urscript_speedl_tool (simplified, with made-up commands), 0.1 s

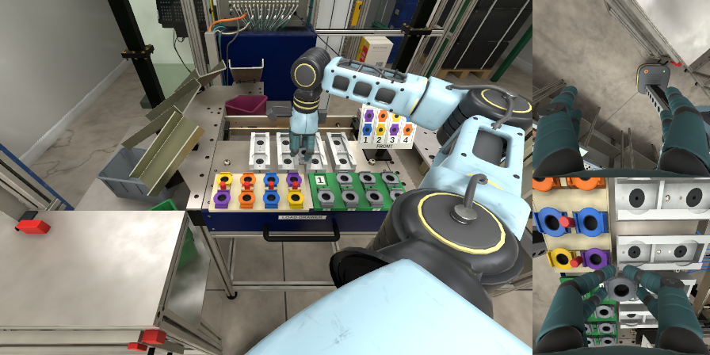R 92 414 474, 0 100 1, 0 -1 100, 8, tips 19 -14 128, 19 10 127, -19 29 131, -19 -28 131. L -530 56 -184, 0 100 0, 74 0 67, 112, tips 19 66 131, 19 -66 131, -19 -66 131, -19 66 131. Base. Head -42 48. Camera 504, 0 75 67, 100 0 0

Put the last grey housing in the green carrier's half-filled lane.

right: speedl(in_tool([-0.090, -0.085, 0.044, -0.02, 0.02, 0.00]), a=5)
right: rq_move(239)
right: set_thumb([0.000, 0.000, 0.000])
right: set_index([0.000, 0.000, 0.000])
right: set_middle([0.000, 0.000, 0.000])
right: set_ring([0.000, 0.000, 0.000])
left: speedl(in_tool([0.000, 0.000, 0.000, 0.00, 0.00, 0.00]), a=5)
left: rq_move(0)
left: set_thumb([0.000, 0.000, 0.000])
left: set_index([0.000, 0.000, 0.000])
left: set_middle([0.000, 0.000, 0.000])
left: set_ring([0.000, 0.000, 0.000])
set_base([0.000, 0.000, 0.00])
set_head([0.00, 0.00])
